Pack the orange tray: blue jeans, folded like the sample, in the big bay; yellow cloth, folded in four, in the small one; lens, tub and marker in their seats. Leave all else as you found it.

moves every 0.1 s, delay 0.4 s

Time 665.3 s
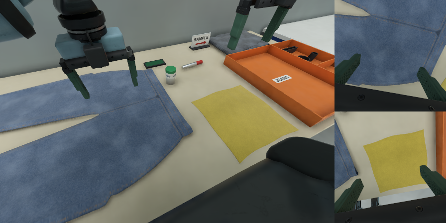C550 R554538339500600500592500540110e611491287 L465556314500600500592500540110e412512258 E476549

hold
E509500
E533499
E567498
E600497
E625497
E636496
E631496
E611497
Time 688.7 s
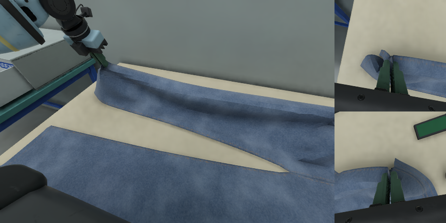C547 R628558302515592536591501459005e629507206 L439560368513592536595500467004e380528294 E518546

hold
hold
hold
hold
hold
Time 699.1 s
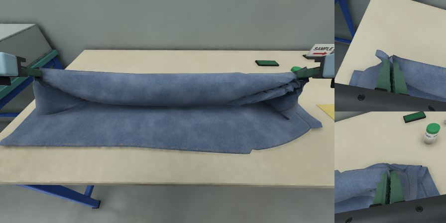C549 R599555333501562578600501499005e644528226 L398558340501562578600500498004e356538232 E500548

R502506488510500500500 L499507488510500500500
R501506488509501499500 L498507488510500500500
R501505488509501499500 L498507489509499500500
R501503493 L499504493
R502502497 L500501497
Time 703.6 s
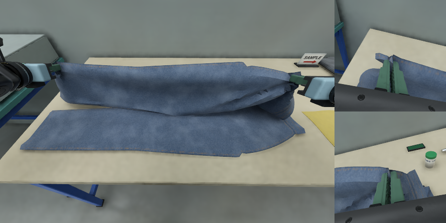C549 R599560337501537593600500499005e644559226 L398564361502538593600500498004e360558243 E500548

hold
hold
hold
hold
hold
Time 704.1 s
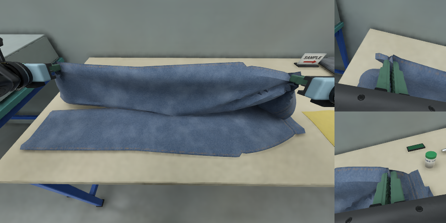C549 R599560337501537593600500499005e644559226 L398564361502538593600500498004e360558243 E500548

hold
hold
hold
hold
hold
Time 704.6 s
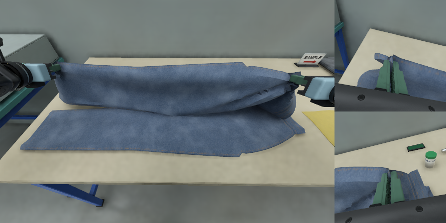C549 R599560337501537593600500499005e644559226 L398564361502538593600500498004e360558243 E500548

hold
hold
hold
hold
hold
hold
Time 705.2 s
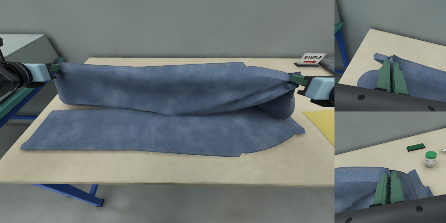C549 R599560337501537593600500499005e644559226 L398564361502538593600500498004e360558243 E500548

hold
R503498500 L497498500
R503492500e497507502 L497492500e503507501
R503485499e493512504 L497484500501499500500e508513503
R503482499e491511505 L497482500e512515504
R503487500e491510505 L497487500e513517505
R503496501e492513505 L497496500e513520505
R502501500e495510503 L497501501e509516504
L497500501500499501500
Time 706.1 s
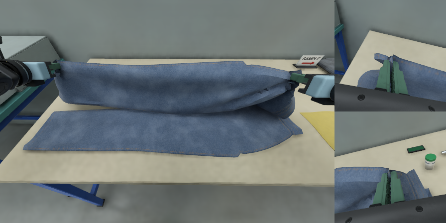C549 R599559338500537593600500499005e641567229 L398563362502537593600499498004e363566246 E500548

hold
hold
R503499500
R503499504
R503497513 L497497502500498500500
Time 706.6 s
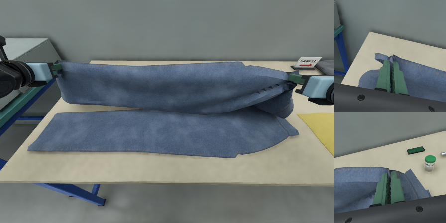C549 R599560339501537593600500499005e639572231 L398564363502537593600500498004e366574248 E500548

R504496521499501500500 L497496504
R504496524 L497497505
R503496524 L497497504
R503496524500502499500 L497495504
R504495525 L497495504
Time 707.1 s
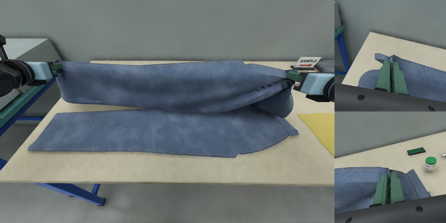C549 R599560344501537593600500499005e638573236 L398563363501538593600500499004e367574249 E500548

R504495525 L497496504
R503496520 L497497504
R503497511
R503498503
hold
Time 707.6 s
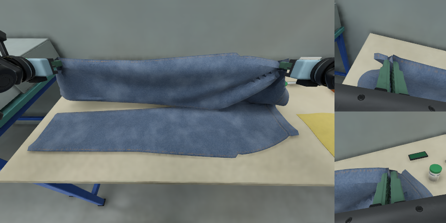C549 R600558357501538592600500498005e632576248 L398562365501538593600500499004e368574251 E500548

hold
hold
hold
hold
hold
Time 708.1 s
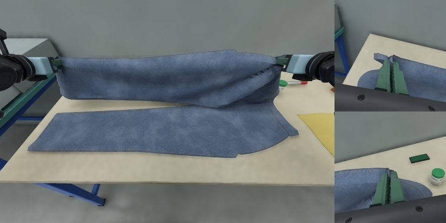C549 R599558360501538592600500498005e630576251 L398562366501537593600500499004e368574252 E500548

hold
hold
hold
hold
hold
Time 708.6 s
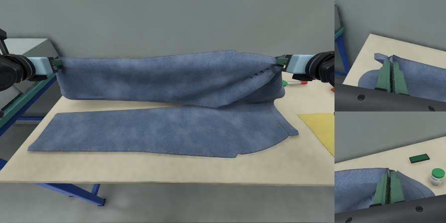C549 R599558360501538592600500498005e630576251 L398562366501537593600500499004e368574251 E500548

hold
hold
hold
hold
hold
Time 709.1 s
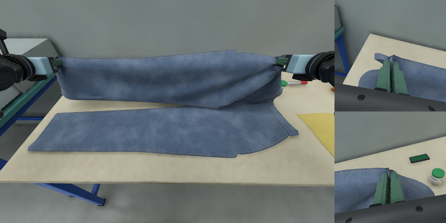C549 R599558360501538592600500498005e630576251 L398562366501537593600500499004e368574251 E500548

hold
hold
hold
hold
hold
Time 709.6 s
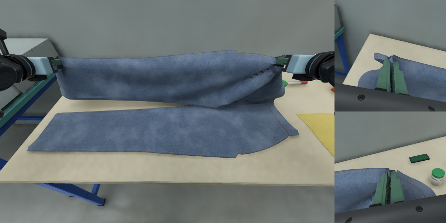C549 R599558360501538592600500498005e630576251 L398562366501537593600500499004e368574251 E500548

hold
hold
hold
hold
hold
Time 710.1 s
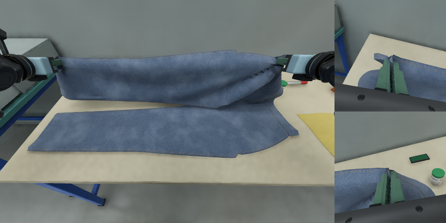C549 R599558360501538592600500498005e630576251 L398562366501537593600500499004e368574251 E500548

hold
hold
hold
hold
hold
hold
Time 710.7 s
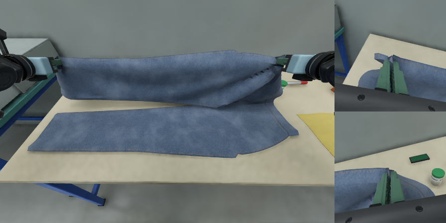C549 R599558360501538592600500498005e630576251 L398562366501537593600500499004e368574251 E500548

hold
hold
hold
hold
hold
hold
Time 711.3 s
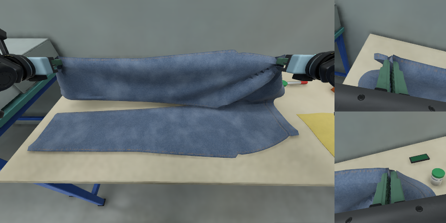C549 R599558360501538592600500498005e630576251 L398562366501537593600500499004e368574251 E500548

hold
R503502494 L497506497
R503504489 L498513495
R503505486 L498517494
R503505486 L497517494
R502506486 L497517494
R503506485 L497515493
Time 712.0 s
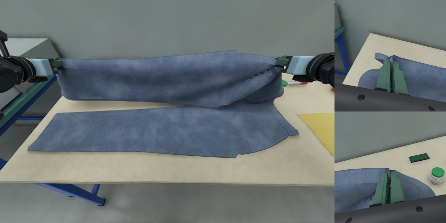C549 R599559358501538592600500499005e631577248 L398565365501538593600499499004e368575250 E500548

R503508482 L497513486
R503510478 L497511478
R502511476 L498509474500498501500
R502511476 L498509474
R502511477e509492473 L497509475
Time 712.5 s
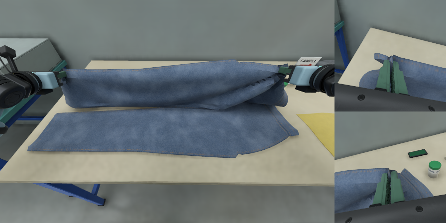C549 R599562350501538593600501498005e635576240 L398573361501538593600499499004e366577243 E500548

R502511477 L497509475
R501513478 L498509474
R501516479 L498510473
R502517480 L498510473e491483474
R502518481500500499500 L499509473e493487474
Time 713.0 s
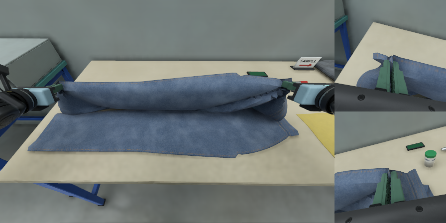C549 R599569337501538593600501498005e639574226 L397579347500538593600500500004e360573230 E500548

R502518481 L500509473500500500500
R501518481 L499510474
R501517483499501499500 L498511477499499501500
R502517487497501500500 L498512480497499501500
R502517489496501500500 L498512483496499500500
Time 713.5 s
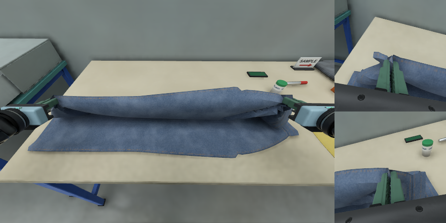C549 R599578327501538592600500499005e638580213 L398584333501538593600500499004e357567216 E500548

R501518489496501499500 L498513483496499500500
R501518488496501499500 L499513483497499500500
R501518488496500500500 L499513483497499500500
R502518488496500500500 L498513483497499500500
R502517489 L498512484496500501500
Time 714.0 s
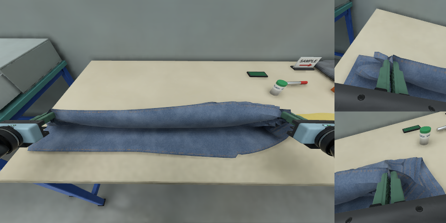C549 R599587319502542591600500498005e634585205 L397590322501542591600500500004e359572205 E500548

R501511493498501499500e499500492 L499507489
L499503496
L498501500500499500500
L498500500
hold
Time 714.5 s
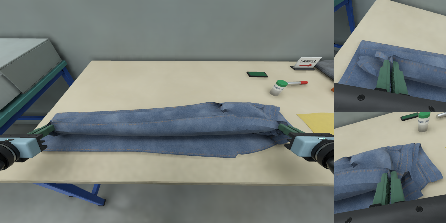C549 R599595314502547588600500498005e632586199 L397596314501547588600500499004e361574198 E500548

hold
hold
hold
hold
hold
hold
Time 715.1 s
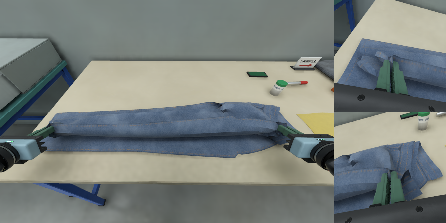C549 R599595314502547588600500498005e633586199 L397597314501547588600500499004e361575197 E500548

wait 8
R504500499499500500510 L497500500500499500511
R506501499499500500525 L494500499499499500526
R505501498499500500500 L494500498e498493498
R505501498499500500517 L495500499499500500516e498494498
R505501499499500500500 L495501499499500500500e499496498
R505501499499500500517 L495501499499500500516e500497499
R505501499498500500500 L495501499498500500500
R505500498498500500500 L494499498498500500500
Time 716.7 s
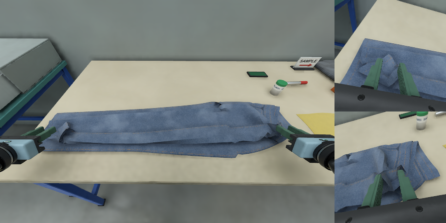C549 R601595314502548588600500498036e633584197 L395597314500548588600500500037e361573197 E500548

R505496492494501500500 L495497493494500500500
R505493485489501500500 L496494487489500500500
R505492482487500500500 L497492485487500500500
R504492482487500500500 L497492485487500500500
R504491483487500500500 L497492485487500500500
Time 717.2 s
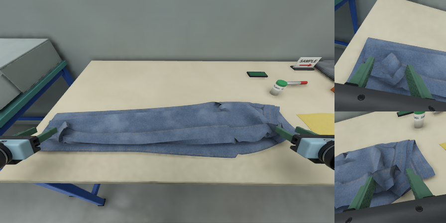C549 R604596313502551586600500498060e635581197 L392597313500551586600500500060e360570195 E500548

R504491483487500500500 L497492484487500500500
R505492482486500501500 L497492484486500500500
R505492481486500501500 L496491484486500500500
R505491481487500500500 L496491485487500501500
R504491483488500500500 L497492486488500501500
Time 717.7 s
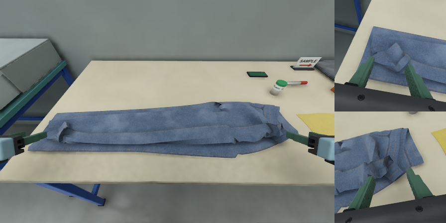C549 R606591303502570572600499498060e639572198 L391593305500570572600500500060e358563196 E500548

R502494490492500500500 L498495491492499500500
R501498497 L499498497
hold
hold
hold
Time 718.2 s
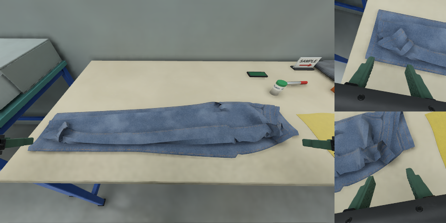C549 R609587294501584554600500498060e641568201 L389588297500584554600500500060e356560200 E500548

R500500500 L500500500
R500499502498497500500 L500501502498500500500
R500498506495490499500 L501502507495500500500
R500497510493485498497 L502503511492500500500
R500497511493484498500 L502504512491500500500
R499496510492484498500 L501504512492500500500
R499496509492484498500 L501504511492500500500
